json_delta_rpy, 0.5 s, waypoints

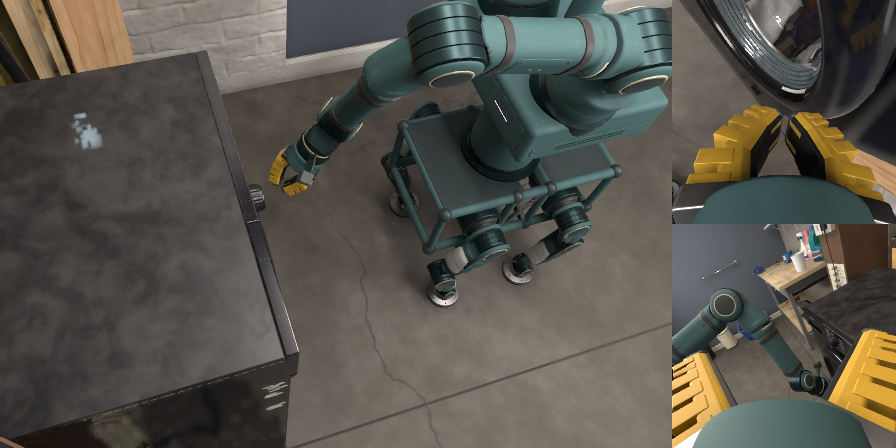R 493 -201 1140, 28 96 -7, 92 -29 -25, 87. L 595 43 646, 54 1 -84, 65 -65 40, 5. Camera 794 692 1714, -22 -43 -87, -95 31 8

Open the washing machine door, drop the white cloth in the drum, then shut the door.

{"right": {"position": {"x": 0.4, "y": -0.2, "z": -0.2}}, "left": {"position": {"x": -70.4, "y": 23.8, "z": 49.4}, "rotation": {"roll": -4.4, "pitch": 10.2, "yaw": -4.5}, "grip": 0.99}}
